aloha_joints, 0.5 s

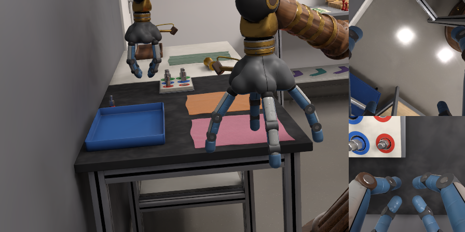R joints 48 60 -94 79 59 -79 -10, 747 -300 891, 6 -1 -100, 70 71 4, 36, tips 0 -28 179, 28 0 178, 0 28 179, -28 0 179. L joints 28 6 9 108 -1 -114 53, 473 527 891, 0 0 -100, 0 -100 0, 195, tips 0 110 179, 110 0 179, 0 -110 179, -110 0 179. Torso joints 503. Base. Camera 644 1527 1255, 1 -96 -28, -100 2 -9
[0.497, 0.112, 0.149, 1.889, -0.017, -1.998, 0.919, 1.00, 0.000, 0.110, 0.179, 0.110, 0.000, 0.179, 0.000, -0.110, 0.179, -0.110, 0.000, 0.179, 0.830, 1.053, -1.637, 1.379, 1.028, -1.371, -0.183, 0.18, 0.000, -0.028, 0.179, 0.028, 0.000, 0.178, 0.000, 0.028, 0.179, -0.028, 0.000, 0.179, 0.503, 0.000, 0.000, 0.000]

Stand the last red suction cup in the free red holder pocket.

[0.497, 0.111, 0.149, 1.888, -0.016, -1.996, 0.918, 1.00, 0.000, 0.110, 0.179, 0.110, 0.000, 0.179, 0.000, -0.110, 0.179, -0.110, 0.000, 0.179, 0.600, 1.043, -1.561, 1.229, 0.947, -1.264, -0.099, 0.19, 0.000, -0.027, 0.179, 0.027, 0.000, 0.179, 0.000, 0.029, 0.179, -0.028, 0.000, 0.179, 0.504, 0.000, 0.000, 0.000]
